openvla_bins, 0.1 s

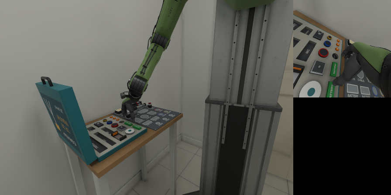R -98 108 732, 5 95 29, -56 -22 80, 83, tips 15 -2 124, 24 96 126, 7 96 125, -10 40 66. Base. Camera 1159, -6 -96 -27

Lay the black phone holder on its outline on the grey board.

128 128 128 128 128 128 221 128 128 128 128 128 128 128 128 128 128 128 128 128 128 138
